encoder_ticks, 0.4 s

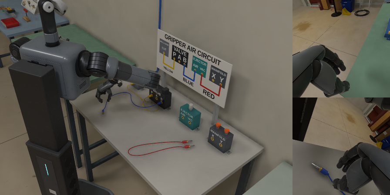R joints 41 51 -70 114 90 -59 -63, 369 -50 930, -2 -1 -100, -52 86 1, 26, tips 17 25 123, 25 68 125, 6 68 124, -13 40 67. L joints 1 22 -15 117 -16 -114 129, 471 355 1039, 41 2 -91, 36 -92 13, 26, tips 17 -26 123, 25 -68 125, 6 -69 124, -13 -40 67. Torso joints 824. Base. Camera -956 -920 2059, 75 33 -58, 41 -91 1
2520,2634,1249,3343,3074,1376,1330,26,17,25,123,25,68,125,6,68,124,-13,40,67,2057,2296,1877,3378,1868,750,3519,26,17,-26,123,25,-68,125,6,-69,124,-13,-40,67,824,0,0,2048

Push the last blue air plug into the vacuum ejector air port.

2476,2596,1206,3304,3014,1420,1316,26,17,25,124,25,68,125,6,68,125,-13,40,66,2057,2296,1877,3377,1868,750,3519,26,17,-25,123,25,-68,125,6,-69,124,-13,-40,67,824,0,0,2048
